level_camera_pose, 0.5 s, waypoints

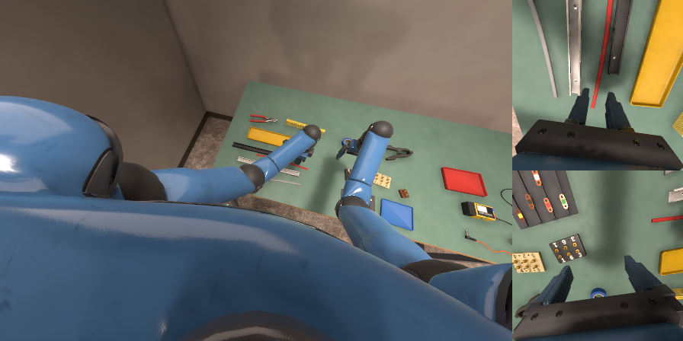R 450 737 375, 0 100 0, -95 0 30, 94. L 219 791 402, 0 100 0, 36 0 93, 32. Camera 867, 0 92 39, 100 0 0
R613684344500600500405500530094 L555698351500600500536500593032

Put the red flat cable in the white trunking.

L554712351501600500537500593032
